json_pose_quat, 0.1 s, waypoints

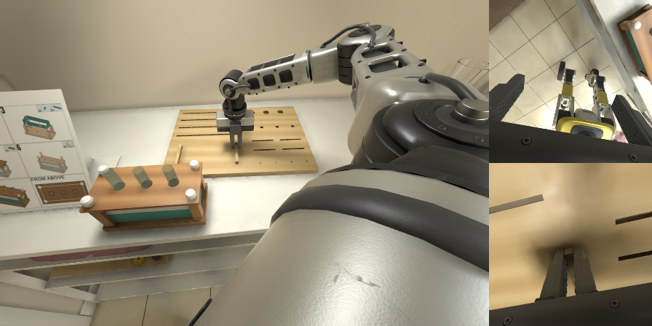R 430 -409 882, -1 0 -100, -72 -69 0, 10. L 365 170 1254, 0 0 -100, 0 -100 0, 110. Base. Head -49 48. Camera 91 -60 1329, 44 -50 -74, -76 -65 0
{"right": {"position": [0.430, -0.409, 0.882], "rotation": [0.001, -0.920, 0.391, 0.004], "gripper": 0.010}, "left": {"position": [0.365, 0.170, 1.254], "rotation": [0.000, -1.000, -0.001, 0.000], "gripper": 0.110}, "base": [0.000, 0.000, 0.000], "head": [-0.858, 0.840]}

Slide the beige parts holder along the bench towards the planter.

{"right": {"position": [0.461, -0.369, 0.882], "rotation": [-0.001, -0.921, 0.389, 0.001], "gripper": 0.000}, "left": {"position": [0.366, 0.171, 1.254]}, "head": [-0.864, 0.837]}
